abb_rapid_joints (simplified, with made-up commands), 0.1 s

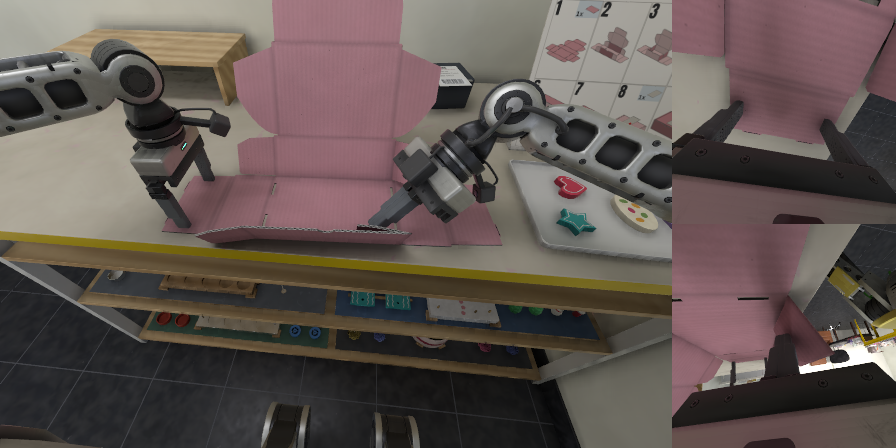R joints 69 41 -72 103 -68 71 -57, 386 -35 47, -26 65 -72, -93 -37 0, 0. L joints 90 59 -94 101 89 -86 -46, 447 288 15, 0 0 -100, -100 -3 0, 108. Torso joints 341. Base. Head 5 50. Camera 115 6 359, 64 6 -76, 9 -100 0
T_ROB_R: MoveAbsJ [69.1,40.9,-71.9,102.8,-68.5,71.1,-56.8], v10, fine, tool0;
T_ROB_R: g_MoveTo 0.0;
T_ROB_L: MoveAbsJ [89.6,58.8,-93.6,100.8,89.1,-86.2,-46.1], v10, fine, tool0;
T_ROB_L: g_MoveTo 107.8;
Set_torso [340.6];
Set_base [0.0,0.0,0.0];
Set_head [5.0,50.0];

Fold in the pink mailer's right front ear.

T_ROB_R: MoveAbsJ [63.1,41.5,-64.8,102.9,-71.8,71.8,-53.9], v300, fine, tool0;
T_ROB_R: g_MoveTo 0.4;
T_ROB_L: MoveAbsJ [88.4,58.8,-94.4,100.9,88.0,-84.6,-46.1], v60, fine, tool0;
T_ROB_L: g_MoveTo 107.7;
Set_torso [342.6];
Set_base [0.1,0.0,0.0];
Set_head [5.2,49.8];
